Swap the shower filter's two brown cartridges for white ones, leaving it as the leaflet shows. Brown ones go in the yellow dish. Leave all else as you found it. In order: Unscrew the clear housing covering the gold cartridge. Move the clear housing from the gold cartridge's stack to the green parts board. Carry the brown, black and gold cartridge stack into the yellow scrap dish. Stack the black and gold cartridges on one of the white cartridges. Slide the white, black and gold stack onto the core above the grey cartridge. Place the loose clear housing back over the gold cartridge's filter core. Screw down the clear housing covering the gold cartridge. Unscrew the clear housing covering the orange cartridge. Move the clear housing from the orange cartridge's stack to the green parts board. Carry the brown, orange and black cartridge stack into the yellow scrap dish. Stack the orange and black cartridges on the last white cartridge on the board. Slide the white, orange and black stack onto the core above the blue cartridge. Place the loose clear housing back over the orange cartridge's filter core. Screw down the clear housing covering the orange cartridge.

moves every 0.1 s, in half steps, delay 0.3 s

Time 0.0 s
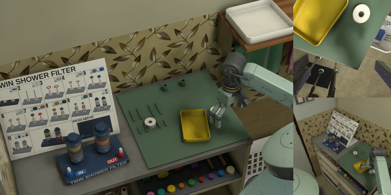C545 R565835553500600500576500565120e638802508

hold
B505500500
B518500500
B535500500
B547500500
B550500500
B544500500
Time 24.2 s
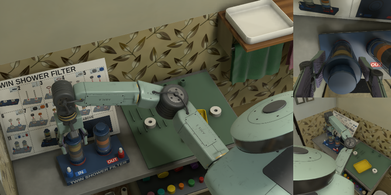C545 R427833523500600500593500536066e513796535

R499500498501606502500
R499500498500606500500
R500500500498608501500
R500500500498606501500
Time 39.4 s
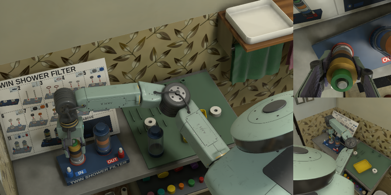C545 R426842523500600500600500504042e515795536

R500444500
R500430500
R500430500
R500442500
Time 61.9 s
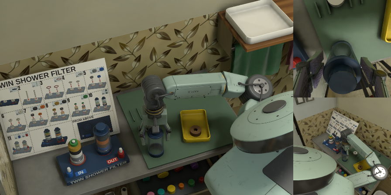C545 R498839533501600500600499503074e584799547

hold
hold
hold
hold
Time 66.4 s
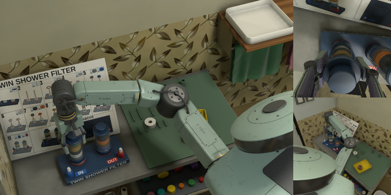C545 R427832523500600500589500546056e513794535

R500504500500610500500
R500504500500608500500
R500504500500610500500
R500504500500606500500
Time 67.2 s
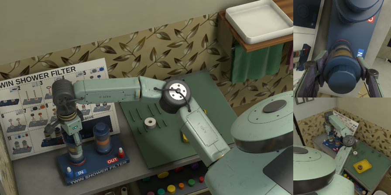C545 R427832523500600499558499418056e515787532

R501504502500606500500
R501504502502608499500e501504502
R502504499500610500500e498510505
R502502499500608500500
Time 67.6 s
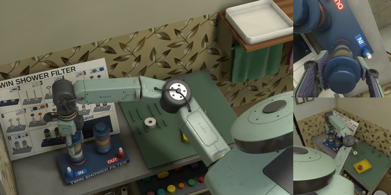C545 R427832523500600499475499403056e515787532

R502502499499608498500e501496497
R502502499499606498500e498506501
R502502499499606498500
R502502499499608498500e500498500
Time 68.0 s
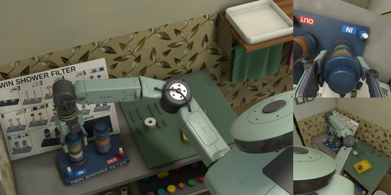C545 R426833523499600500414499450056e515788533

R502502499500610500500e500506504
R502502499500610500500
R502502499500608500500
R502502499500602500500
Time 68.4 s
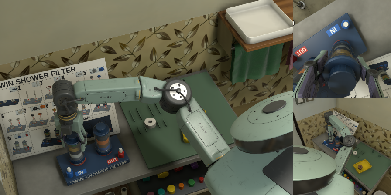C545 R426833523499600500403499524056e515787532

R502502499500576500500
R502502499500544500510
R502502499500522500500
hold
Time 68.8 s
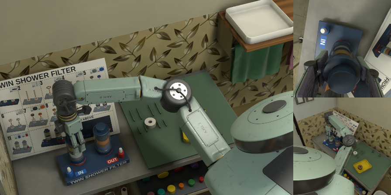C545 R426833523500600500445499584056e516786532

R500500500500502500500
hold
hold
hold
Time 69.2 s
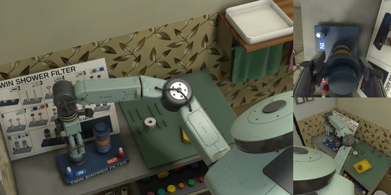C545 R427833523500600500458500591066e516785531

hold
R500500500500454500500
R500500500500408500500
R500500500500386500500
R500500500500386500500
R500500500500386500500
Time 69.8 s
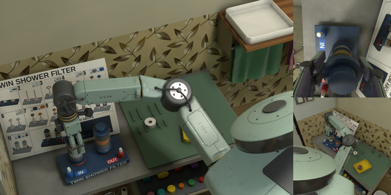C545 R427833523500600500456500590066e516785532

R500500500500386500500
R500500500500386500500
R500502500500386500500
R500500500500386500500
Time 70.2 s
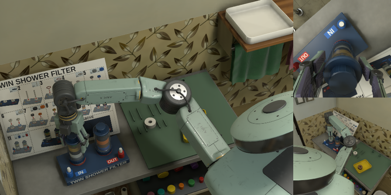C545 R427833523500600500402500519066e515789533

R500500500500384500500
R500500500500386500500
R500500500502384499500
R499500498500384500500
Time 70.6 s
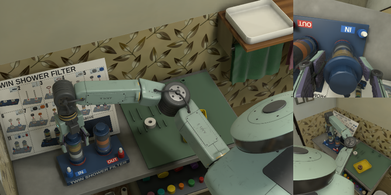C545 R427833523500600499420499440066e514793535

R499500498500384500500
R500500500500386500500
R500502500500386500500
R500502500500388500500
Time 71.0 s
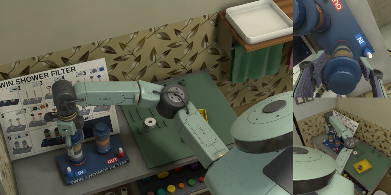C545 R427833523500600500480500402066e513796535

R501500502500388500500e502496499
R500500500500386500500
R501498502500384500500
R500500500500384500500
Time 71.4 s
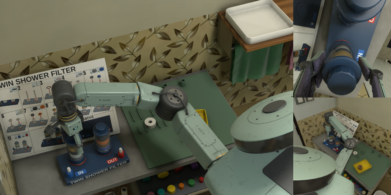C545 R427833523500600500567500426066e512799536

R500500500500388500500e500498500
R500500500500388500500e504486498
R500500500500384500500
R500500500500384500500
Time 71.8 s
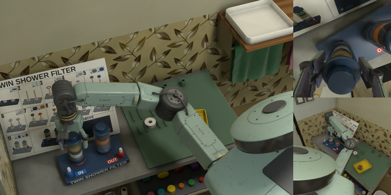C545 R427833523500600500600500501066e512799536

R500500500500386500500
R500500500500384500500
R500500500500394500481
R500500500500430500500
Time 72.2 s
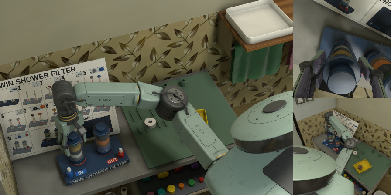C545 R427833523500600500568500573066e512799536

R500500500500472500500
hold
hold
hold
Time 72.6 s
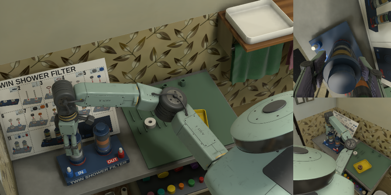C545 R427833523500600500507500600064e511801536

hold
R500500500500546500500
R500502500500590500500
R500502500500610500500
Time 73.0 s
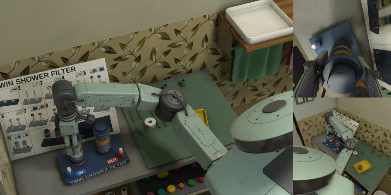C545 R427833523500600500501500600056e511801536

R500502500500614500500
R500502500500612500500
R500502500500612500500
R500502500500612500500
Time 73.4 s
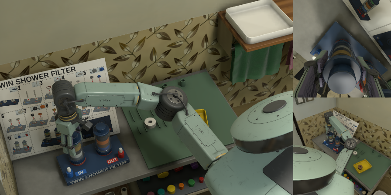C545 R427833523500600500551500586056e512799536

R500502500500610500500
R501502502500614500500
R501502502500612500500
R501502502500612500500
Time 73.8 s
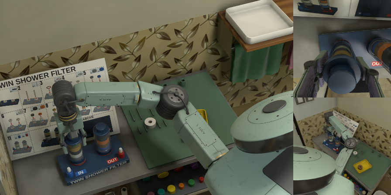C545 R427833523500600500595500533056e513797535

R501502502500610500500
R501502502500612500500
R503502501500612500500
R503502501499612498500
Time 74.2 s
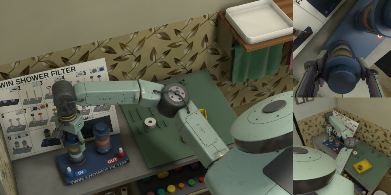C545 R426833523500600500583500445056e514794535

R503502501499612498500
R503502501499612498500
R503502501499612498500
R503502501499612498500e500500500
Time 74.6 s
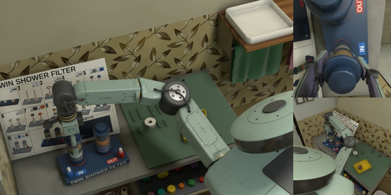C545 R426833523500600500517500401056e515790534

R502502499499612498500
R502502499500614500500e499506503
R502502499500612500500e502508504
R502502499498612501500
